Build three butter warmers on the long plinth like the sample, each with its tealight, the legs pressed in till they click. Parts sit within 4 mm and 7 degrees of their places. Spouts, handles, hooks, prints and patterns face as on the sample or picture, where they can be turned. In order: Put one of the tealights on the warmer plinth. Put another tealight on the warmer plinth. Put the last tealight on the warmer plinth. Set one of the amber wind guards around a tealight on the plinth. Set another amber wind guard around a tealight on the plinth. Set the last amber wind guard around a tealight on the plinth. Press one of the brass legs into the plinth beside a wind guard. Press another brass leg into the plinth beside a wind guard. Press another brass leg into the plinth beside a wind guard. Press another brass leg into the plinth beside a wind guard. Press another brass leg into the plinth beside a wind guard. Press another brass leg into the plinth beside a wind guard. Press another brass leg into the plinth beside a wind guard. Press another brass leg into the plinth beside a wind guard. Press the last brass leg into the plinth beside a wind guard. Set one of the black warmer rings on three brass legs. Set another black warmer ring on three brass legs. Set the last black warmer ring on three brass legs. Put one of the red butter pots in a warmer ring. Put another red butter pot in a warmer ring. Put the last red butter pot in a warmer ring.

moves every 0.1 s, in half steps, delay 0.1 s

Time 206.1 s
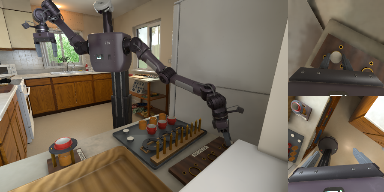C515 R358496468500600500404500527110e333420541 L607602404533593482450501414036e540527484

hold
L497498503
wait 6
L498502502
L497508503
L497510503
L498510502
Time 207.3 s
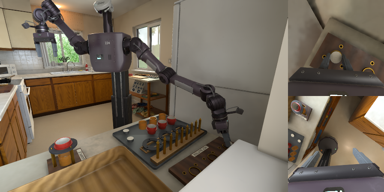C515 R358496468500600500404500527110e333420541 L607604404533593482450501414036e540527484

L498508502
L498506502
L498502502498500500500
hold
hold
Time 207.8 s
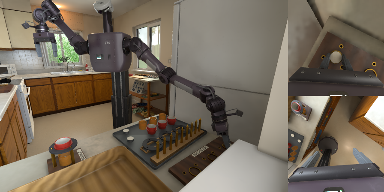C515 R358496468500600500404500527110e333420541 L607606404532593481450500414036e540527483

hold
L497500503500500500512
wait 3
L498498502
hold
L498490502500500500500
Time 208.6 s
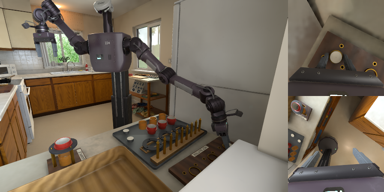C515 R358496468500600500404500527110e333420541 L607606404532593481449500414048e540527483

L498478502
L497462503
L493442506
L487434507e506502517
L481434508
